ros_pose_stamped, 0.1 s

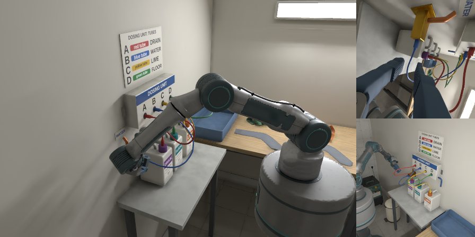R 625 202 1078, 20 -81 -56, -1 -57 82, 28. Base. Camera 82 971 1712, 40 -81 -43, -90 -44 -1
pose: {position: {x: 0.6249, y: 0.2017, z: 1.0784}, orientation: {x: 0.881, y: 0.041, z: 0.094, w: 0.461}}
gripper: {position: 0.0280}
base: {forward: 0.0000, left: 0.0000, turn_left: 0.000}

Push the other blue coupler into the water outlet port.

finished: true
